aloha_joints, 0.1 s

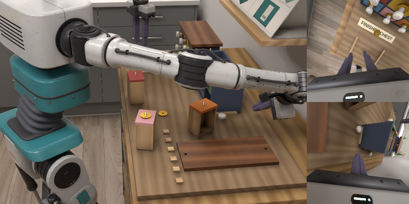R joints 92 71 -111 42 151 -86 -8, 490 -531 73, 31 65 -69, 36 59 72, 0. L joints 97 22 -90 82 -84 93 -119, 510 85 105, 0 0 -100, 1 -100 0, 42. Torso joints 386. Base. Camera -479 -1100 724, 57 64 -51, 75 -66 2
[1.692, 0.376, -1.579, 1.425, -1.461, 1.620, -2.081, 0.32, 1.610, 1.245, -1.929, 0.727, 2.628, -1.501, -0.142, 0.00, 0.386, 0.000, 0.000, 0.000]

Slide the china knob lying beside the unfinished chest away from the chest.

[1.688, 0.376, -1.580, 1.424, -1.464, 1.617, -2.082, 0.32, 1.509, 1.201, -1.827, 0.648, 2.631, -1.517, -0.143, 0.00, 0.389, 0.000, 0.000, 0.000]
